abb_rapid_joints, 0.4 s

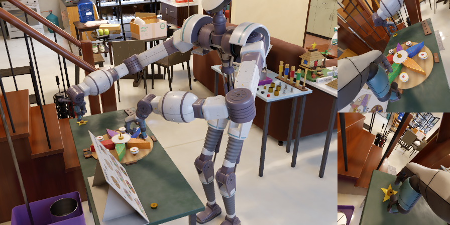R joints 55 51 -48 65 38 -107 133, 638 -664 835, 0 1 -100, -64 -77 -1, 22, tips 24 28 133, 25 87 135, 8 54 93. L joints 84 36 -90 103 78 -47 -8, 613 -50 944, 0 1 -100, -26 96 1, 23, tips 24 -28 133, 25 -88 135, 8 -54 93. Torso joints 547. Camera 1435 1262 1819, -56 -70 -43, -77 64 -3
T_ROB_R: MoveAbsJ [55.2,51.3,-47.8,64.7,38.0,-106.7,132.6], vmax, fine, tool0;
T_ROB_R: g_MoveTo 22.0;
T_ROB_R: Set_thumb [23.8,28.4,133.3];
T_ROB_R: Set_index [25.0,87.4,135.3];
T_ROB_R: Set_middle [8.3,54.2,93.0];
T_ROB_L: MoveAbsJ [83.6,35.5,-90.1,103.1,78.0,-46.6,-8.2], vmax, fine, tool0;
T_ROB_L: g_MoveTo 23.0;
T_ROB_L: Set_thumb [24.0,-28.0,133.4];
T_ROB_L: Set_index [25.0,-88.5,135.0];
T_ROB_L: Set_middle [8.3,-54.3,92.7];
Set_torso [546.9];

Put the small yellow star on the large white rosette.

T_ROB_R: MoveAbsJ [55.1,51.0,-48.1,64.2,37.5,-106.3,132.8], vmax, fine, tool0;
T_ROB_R: g_MoveTo 22.2;
T_ROB_R: Set_thumb [23.7,28.1,133.6];
T_ROB_R: Set_index [24.9,87.2,135.4];
T_ROB_R: Set_middle [8.2,54.4,93.1];
T_ROB_L: MoveAbsJ [80.4,49.4,-87.3,115.0,54.5,-50.7,30.3], vmax, fine, tool0;
T_ROB_L: g_MoveTo 23.3;
T_ROB_L: Set_thumb [23.7,-27.6,133.5];
T_ROB_L: Set_index [24.9,-89.3,134.9];
T_ROB_L: Set_middle [8.4,-54.0,92.4];
Set_torso [547.7];
